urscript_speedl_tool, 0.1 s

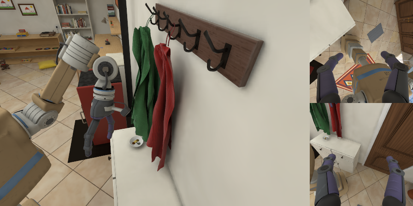R -436 402 -103, 77 47 43, 54 -12 -83, 126, tips 0 -74 146, 0 74 147. L -164 410 334, -13 92 -36, -27 -39 -88, 97, tips 0 58 146, 0 -55 147. Camera 1900, 1 60 80, 100 -2 0

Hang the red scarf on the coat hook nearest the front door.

speedl(in_tool([0.000, 0.000, 0.000, 0.00, 0.00, 0.00]), a=5) # right
rq_move(0) # right
set_thumb([0.000, 0.000, 0.000]) # right
set_index([0.000, 0.000, 0.000]) # right
speedl(in_tool([0.005, -0.029, -0.028, -0.92, -0.01, -0.54]), a=5) # left
rq_move(87) # left
set_thumb([0.000, -0.030, 0.001]) # left
set_index([0.000, 0.040, 0.000]) # left
